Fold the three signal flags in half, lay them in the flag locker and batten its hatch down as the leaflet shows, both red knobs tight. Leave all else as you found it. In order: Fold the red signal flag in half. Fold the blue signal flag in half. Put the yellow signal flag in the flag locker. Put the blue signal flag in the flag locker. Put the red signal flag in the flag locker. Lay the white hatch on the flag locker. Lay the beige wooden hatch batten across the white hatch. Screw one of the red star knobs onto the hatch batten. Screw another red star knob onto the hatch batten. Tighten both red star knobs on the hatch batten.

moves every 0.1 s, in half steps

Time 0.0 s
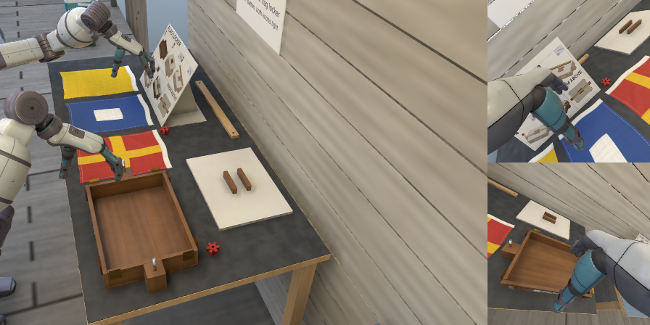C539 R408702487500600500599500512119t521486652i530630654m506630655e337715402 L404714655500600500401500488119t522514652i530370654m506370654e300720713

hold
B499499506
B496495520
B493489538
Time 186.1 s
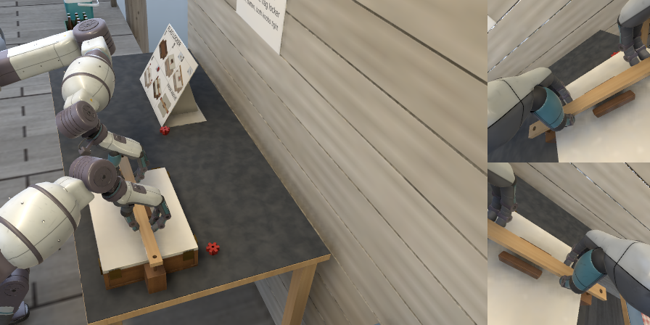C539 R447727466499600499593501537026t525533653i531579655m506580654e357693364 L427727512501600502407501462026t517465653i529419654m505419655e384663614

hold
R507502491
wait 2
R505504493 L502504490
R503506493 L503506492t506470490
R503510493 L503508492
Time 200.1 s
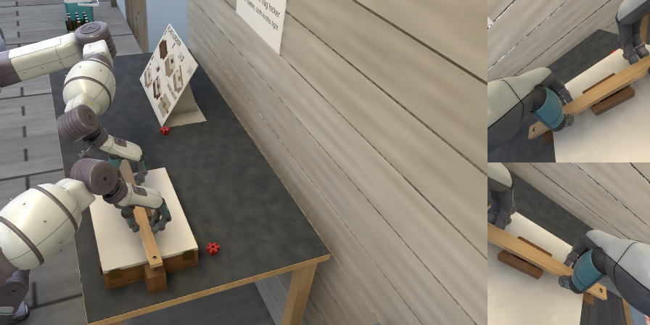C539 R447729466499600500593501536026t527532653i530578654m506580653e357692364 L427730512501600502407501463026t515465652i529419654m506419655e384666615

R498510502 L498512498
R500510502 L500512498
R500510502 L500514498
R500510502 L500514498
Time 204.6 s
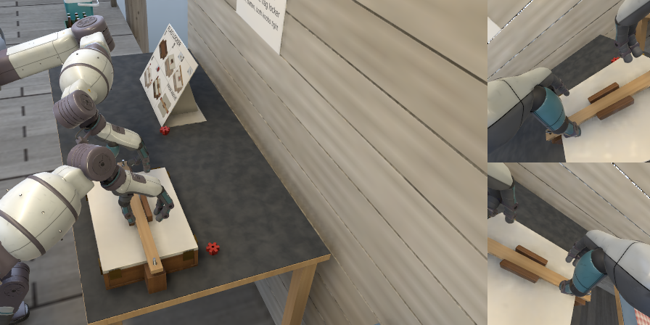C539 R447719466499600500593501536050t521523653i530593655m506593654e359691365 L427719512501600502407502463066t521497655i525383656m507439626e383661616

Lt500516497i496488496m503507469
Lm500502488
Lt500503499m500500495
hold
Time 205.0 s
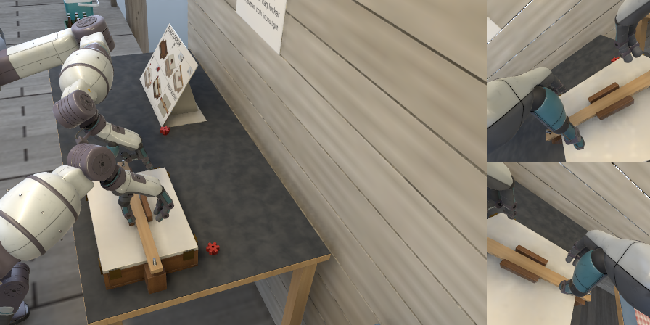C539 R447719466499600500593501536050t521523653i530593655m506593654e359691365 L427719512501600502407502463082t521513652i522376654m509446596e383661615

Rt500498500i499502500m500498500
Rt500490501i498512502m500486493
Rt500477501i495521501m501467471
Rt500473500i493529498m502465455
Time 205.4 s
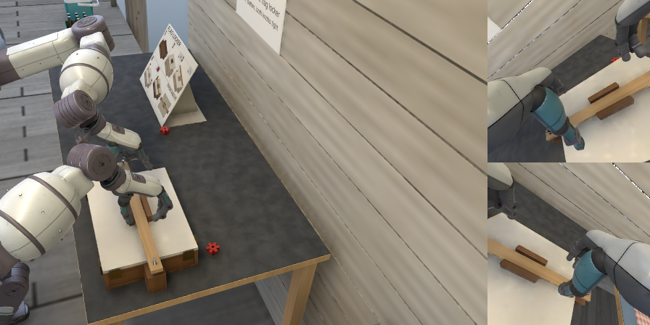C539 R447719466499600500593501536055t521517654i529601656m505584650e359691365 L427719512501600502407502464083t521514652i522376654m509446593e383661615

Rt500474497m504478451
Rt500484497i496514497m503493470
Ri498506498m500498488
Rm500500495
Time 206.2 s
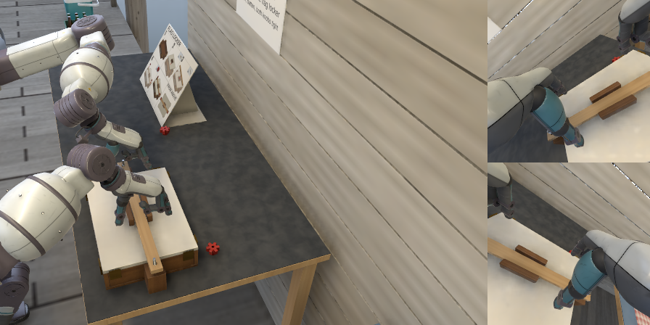C539 R447719466499600500593501536074t521493653i521620655m508554593e359691365 L427719515501600502407502464074t521507653i522381656m509446593e382661619

Rt500511500i500489500 L501512601500506500500t500489500i500507499e458518599
Rt500511500i500490500 L500516621500508502500t500489500i500508499e442518616
Rt500511500i500490500 L499516632500508502500t500489500i500509499e429522624
Rt500511500i500489500 L500516635500508502500t500489500i500510500e419524623
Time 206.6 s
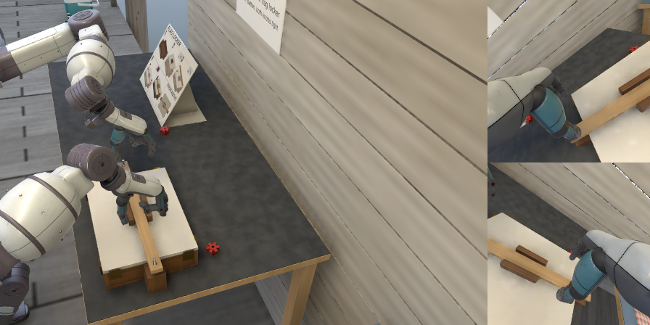C539 R447719466499600500593501536052t521507653i521606655m508554593e359692365 L427722539501600502405501469054t521493653i522392655m509446593e370666642

Rt500511500i500495500 L500514635498508500500t500489500i500510500e410524616
Rt500510500i500495500 L499516634498508500500t500490500i500506500e407530607
Rt500503500i500496500 L499518634500508502500t500497500i500505500e402534601
R500500500t500503500i500496500 L502516635500510502500t500498500i500504500e396530592
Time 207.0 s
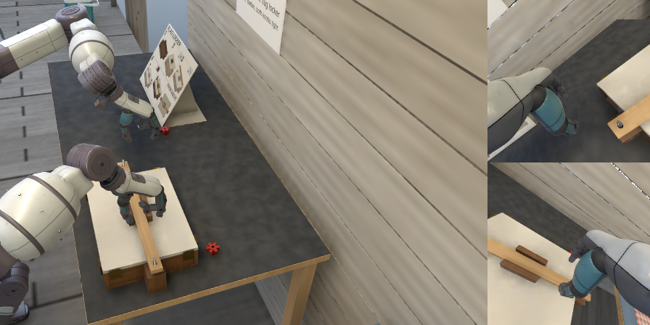C539 R447719466499600500593501536037t521519653i521598655m508554593e359691365 L427725567500600501403501475038t521482653i522401654m509446593e350672665

Rt500502500i500496500m500500499 L502516635500510500500i500502500e393532583
Rt500499500i500499500 L499516634500508500500t500492499i500508499m500500497e392528575
Rt500499500 L498516634500508500500t500499500i500501500m499500500e396530562
Rt500501500 L499514632500508500500t500497500i500503500m499500500e399530553
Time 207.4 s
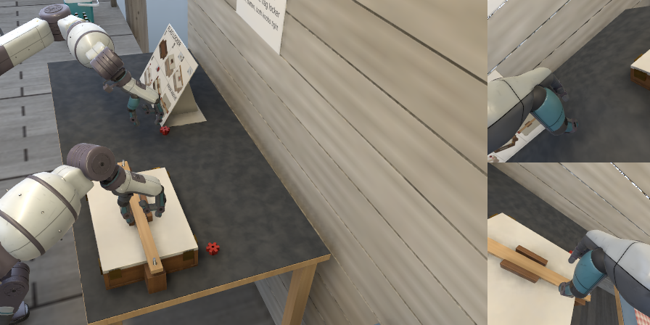C539 R447718466499600500593501536036t521519653i521596655m509554592e359692365 L427728596500600501402500482031t522478653i522407654m508446591e328678681

Rm500500501 L500514623498506500500t500502501i500497501m500500501e409526542
L502512607498506500500t500501500e424520531
L500512579e446516520
L501506550502502500500e469508511
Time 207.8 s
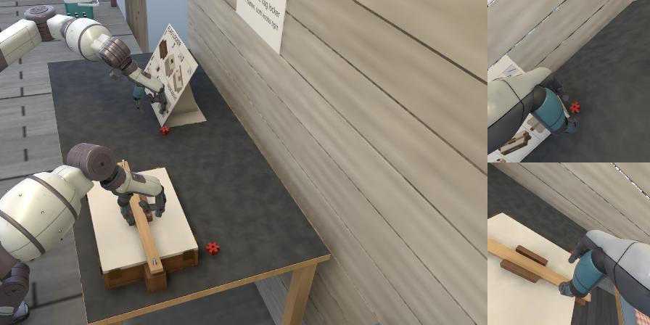C539 R447718466499600500593501536035t521520653i521596655m509554593e359691365 L427731619500600500401500487034t521479653i522404655m508446592e311683689

L501502522502502500500e486500504
hold
hold
hold
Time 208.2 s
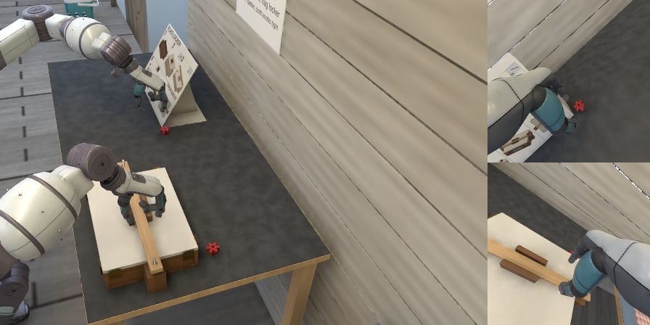C539 R447718466499600500593501536035t521520653i521596655m509554593e359691365 L428731621500600501401500488034t521479653i522404655m508446592e309683689

L514520502500508500500
L531542502500518500500
L543564504500528500500
L547570503500530500500e521526495
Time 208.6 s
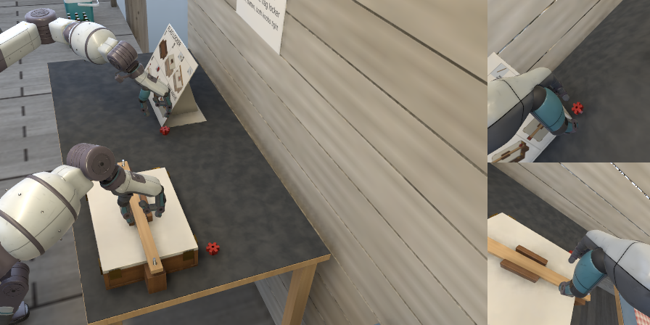C539 R447718466499600500593501536035t521520653i521596655m509554593e359691365 L433739622499600501400499500034t521479653i522404655m508446592e312687688

L537566503498524500500
L522558501500514498500
L510550501500506498500
L502542500
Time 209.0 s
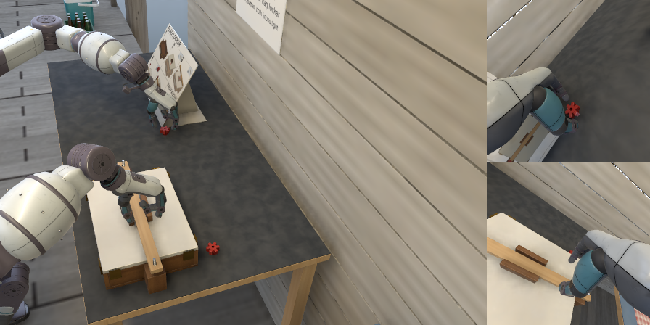C539 R447718466499600500593501536035t521520653i521596655m509554593e359691365 L439752622499600501401499512034t521479653i522404655m508446592e316692687

L500522502
hold
hold
L500500498
Lt500498500i500503499
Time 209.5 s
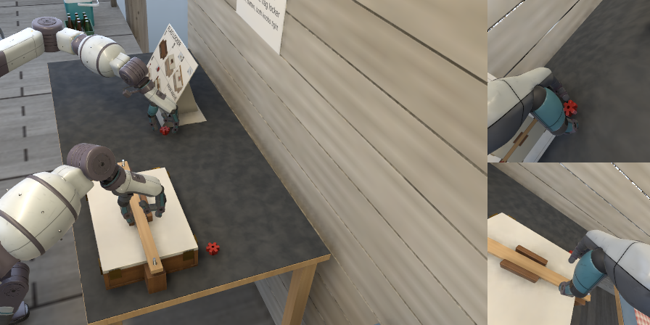C539 R447718466499600500593501536035t521520653i521596655m509554593e359691365 L439755622500600501401500512034t521479653i522404655m508446592e315694688

Lt500495500i500506499
Li500505500
Lt500496500i500504500
Lt500497500i500504500
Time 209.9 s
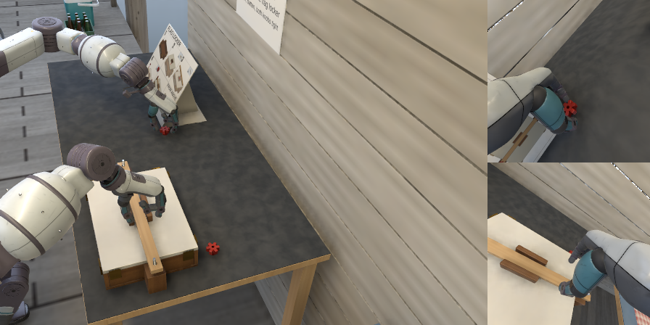C539 R447718466499600500593501536035t521520653i521596655m509554593e359691365 L439755622500600501401500512026t522475653i522410655m509446592e315694688

Lt500497500i501505500
Lt500497500
Lt500496500i501504500
Lt500496500i500504500
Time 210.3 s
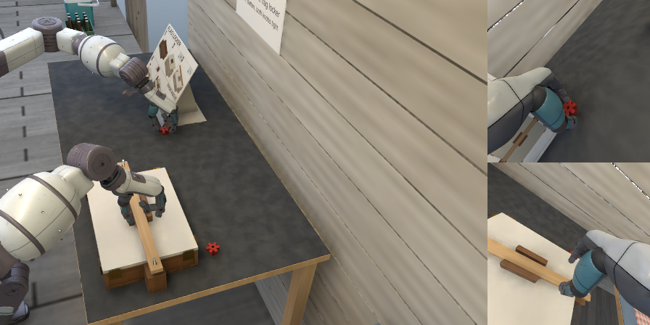C539 R447718466499600500593501536035t521520653i521596655m509554593e359691365 L439755622500600501401500512021t522471653i523415655m509446592e315694688

Lt500496500i500504500
Li500503499
Lt500490498i501510498m500500497
Lt501483496i502516496m500501496
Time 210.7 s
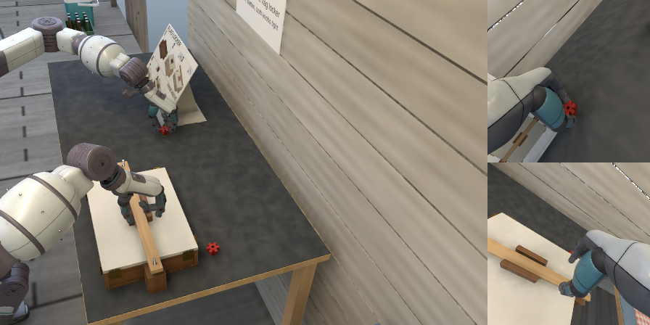C539 R447718466499600500593501536035t521520653i521596655m509554593e359691365 L439755622500600501401500512018t521469653i523417654m509446591e315694688

Li502516496
L500496500t502481495i503518495m500500496
L500474500m500500496
L500446500m500500496e500476500
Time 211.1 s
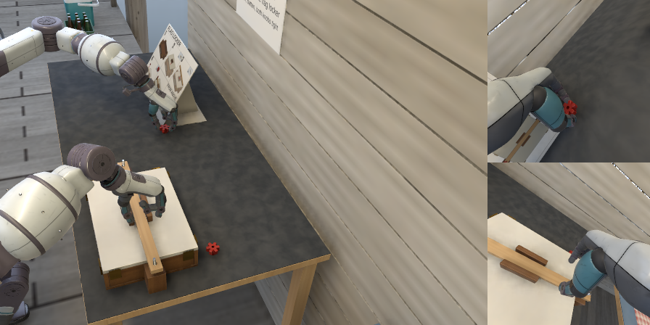C539 R447719466499600500593501536035t521520653i521596655m509554593e359691365 L439752622500600501401500512016t521468653i524417654m509446586e315693688

L500414500t501488498i501513497m500500496e498460500
L500394498m500500496e502456498
L495380497t502486497i502515496m500500496e501450496
L483384492t502487497i502513497m500499497e492452499
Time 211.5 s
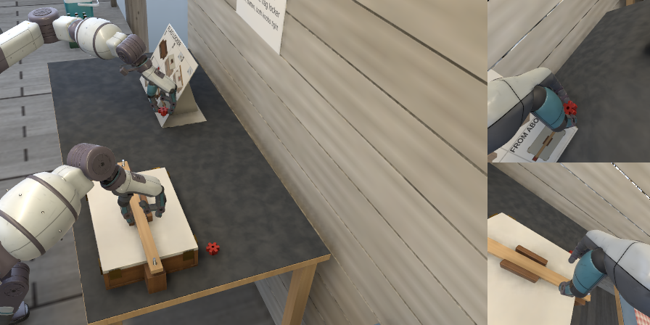C539 R447718466499600500593501536035t521520653i521596655m509554593e359691365 L438729622500600501401500512016t521469653i523418654m509446581e315684687

L453406481t502485496i502514496m500499498e473460506
L418440466m500498498e453476513
L395468459t502482495i502517495e438486517
L386490456t502479495i503520494e438494515
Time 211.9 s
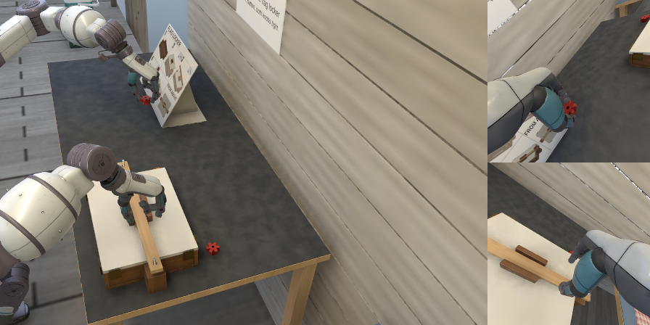C539 R447718466499600500593501536035t521520653i521596655m509554593e359691365 L420717615501600501401501512017t521468653i523418654m509444578e306678689

L393502457t503476494i504523493e442502515
L405502461t503474493i504526492e447500512
L427502470t503471491i505529490e461500508
L448504479e474498504
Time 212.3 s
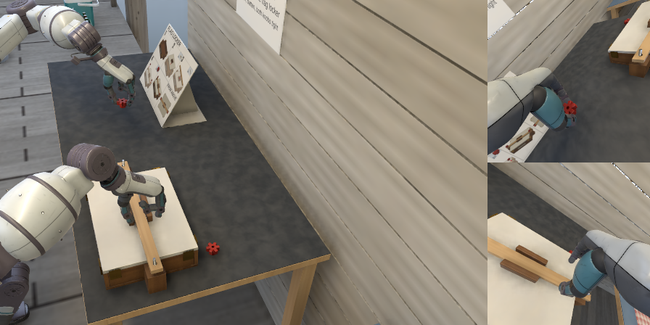C539 R447719466499600500593501536035t521520653i521596655m509554593e359691365 L403718608501600501401501512016t521467653i523418654m509444578e295678692

L474502490i505528490e486496502
Lt503477494i503522493e498502500
L502500500t503485496i502515496m500500499
Lt502488497i501512497
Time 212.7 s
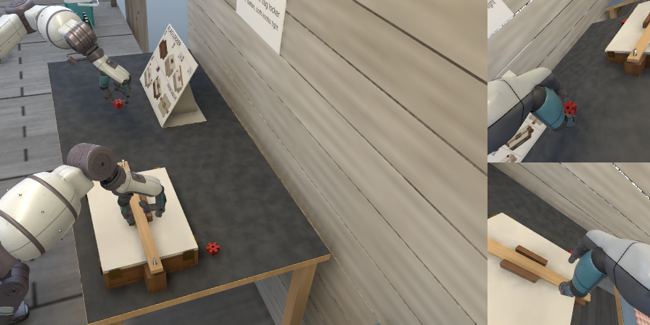C539 R447718466499600500593501536035t521520653i521596655m509554593e359691365 L400718607500600501401500512017t522468653i523418654m509444578e293678692

hold
hold
B500499500
B499496500
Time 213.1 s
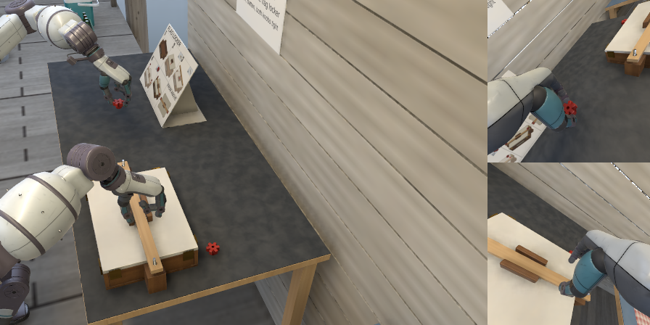C539 R447718466499600500593501536035t521520653i521596655m509554593e359691365 L400718607500600501401500512017t522468653i523418655m509444577e294678692

B497492500
B495487500
B493483500
B492479500
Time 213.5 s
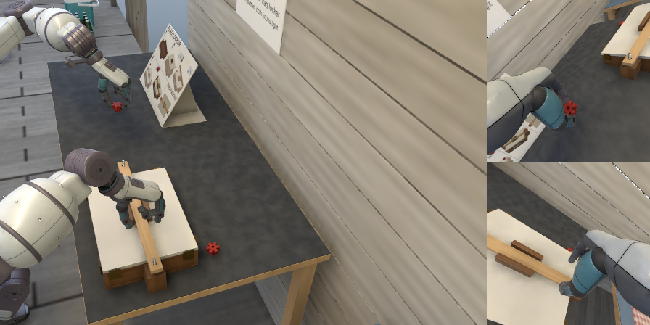C539 R447718460499600500593501536035t521520653i521596655m509554593e360691360 L400718600500600501401500512017t522468653i523418655m509444577e294678687

B491476500
L500500498 B490472500
B488469500
B487467500
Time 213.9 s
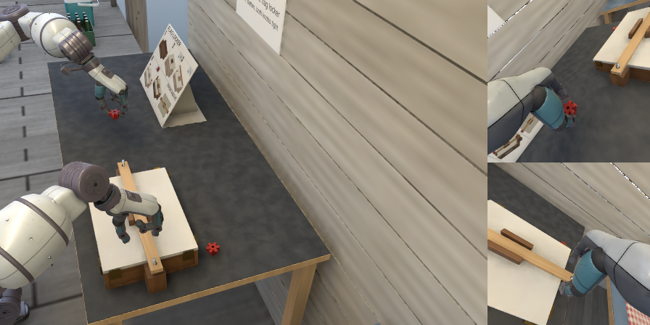C539 R448719447499600499593501536035t521520653i521596655m509554593e360691348 L400718587500600501401500512017t522468653i523418655m509444577e294678675

B486465500
B486463500
B486462500
B486461500
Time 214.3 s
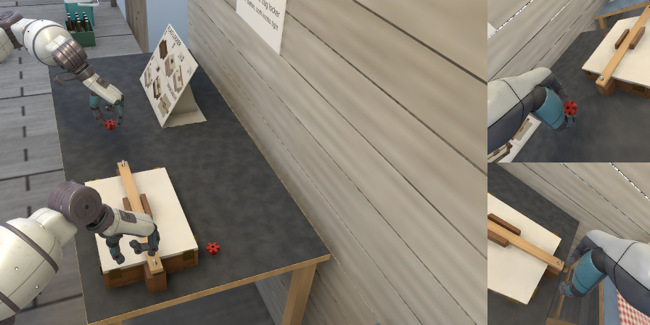C539 R448718430499600500593501536035t521520653i521596655m509554593e360691331 L400718570500600501401500512017t522468653i523418655m509444577e294678658

B485461500
B485461500
B485462500
B486464500
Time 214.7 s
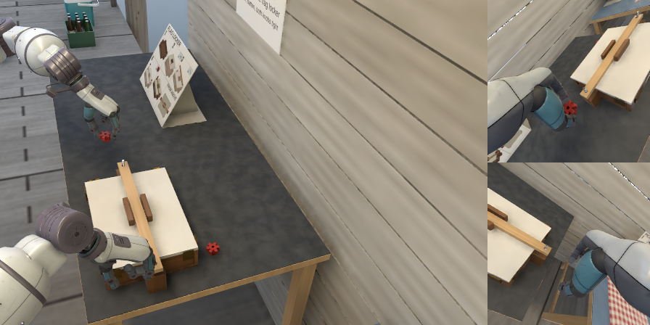C539 R448718412499600500593501536035t521520653i521596655m509554593e360691313 L401718552500600501401500512017t522468653i523418655m509444577e295678640

B487466500
B488468500
B489470500
B490473500
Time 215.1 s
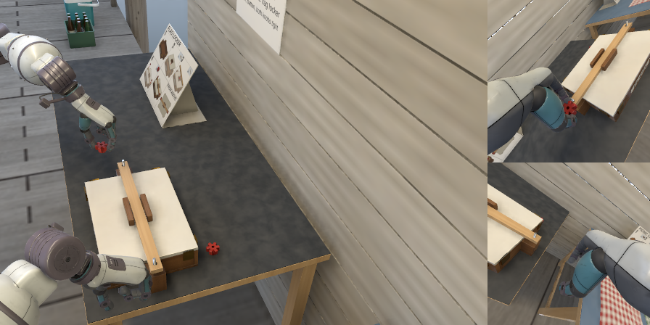C539 R449718398499600500593501536035t521520653i521596655m509554593e361691299 L401718538500600501401500512017t522468653i523418655m509444577e295678625

B491476500
B492480500
B494484500
B496489500
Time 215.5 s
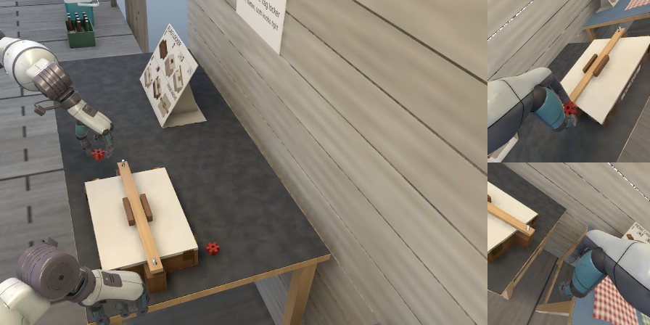C539 R449719390499600500593501536035t521520653i521596655m509554593e361691289 L401718530500600501401500512017t522468653i523418655m509444577e295678616

B498493500
hold
hold
hold
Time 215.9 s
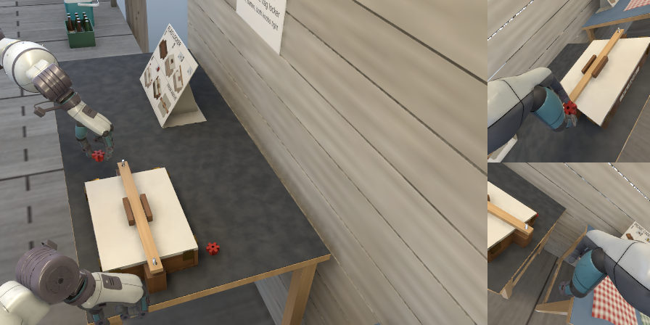C539 R449719388499600500593501536035t521520653i521596655m509554593e361691287 L401718529500600501401500512017t522468653i523418655m509444577e295678614

hold
hold
hold
R508500515500510500500 L509498507500492500500
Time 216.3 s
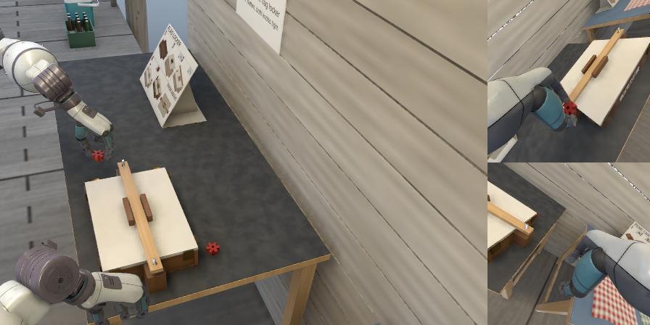C539 R449718388499600500593501536035t521520653i521596655m509554593e361691287 L401718529500600501401500512017t522468653i523418655m509444577e295678614

R515500534500520500500 L518496513500482500500
R522502551500528500500 L528496522500474500500
R527504559498532500500 L534496525500470500500
R530504564498534500500 L536494527500466498500
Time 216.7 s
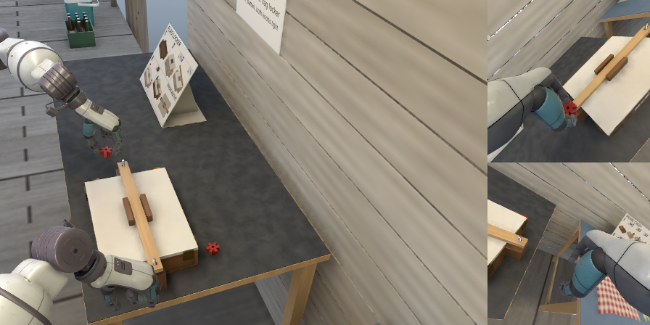C539 R454719399498600500599502515035t521520653i521596655m509554593e374691294 L407717533499600500400499492017t522468653i523418655m509444577e299677613

R530502564498536498500 L536492525500464498500t501484496i502516496m500500501
R530502564498538498500 L534492525500466500500t502481495i503519494e531484491
R528502565498538498500 L532492524502470500500t502478494i503522493e531480489
R528502567500536500500e589490580 L525494519502476500500t503475493i504524492
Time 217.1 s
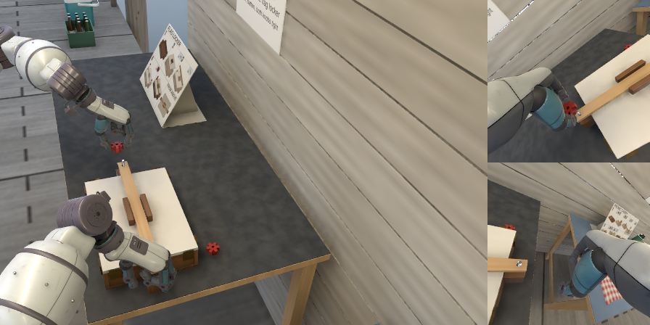C539 R460719413499600500599501487035t521520653i521596655m509554593e394690308 L414715538500600500405500468017t521468653i523418654m509444578e306674611

R528502567500536500500 L518500512500484500500t503472492i504526491
R530500564498536498500 L509496509500492498500t503473492
R528502565498536498500 Lt502481495i503519495m500500499
R528502565498536498500e568486593 Lt502488497i502512497
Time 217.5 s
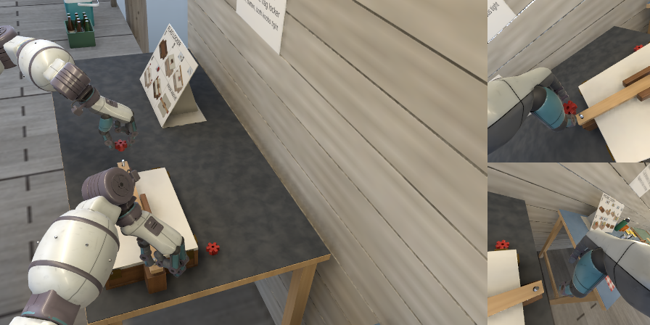C539 R466720426499600501592501461034t521520653i521596655m509554593e411688325 L416715540500600500407500463016t521468653i523418654m509444578e308673611

R530502564498538498500e560466592 L500500498502500500500
R530502564498538498500e552450591
R530500564498536498500e543440589 Lm500500501
R528500565500536500500e536440592 Le500500500
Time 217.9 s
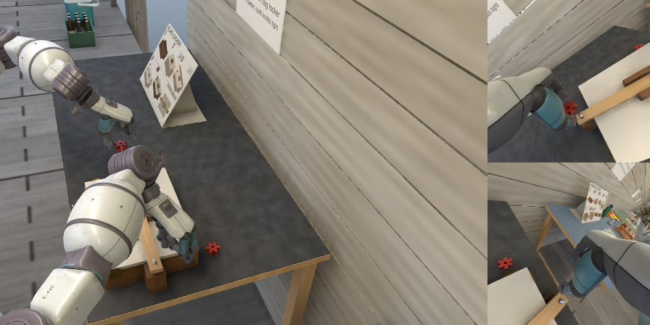C539 R473720440499600500578501438034t521520653i521596655m509554593e422679345 L416715540500600501407500463017t522468653i523418655m509444578e308673610

R530498564500536500500e530436593
R529504562500536498500e526442597
R529500562500536498500e521442600
R530498564500536498500e515440605
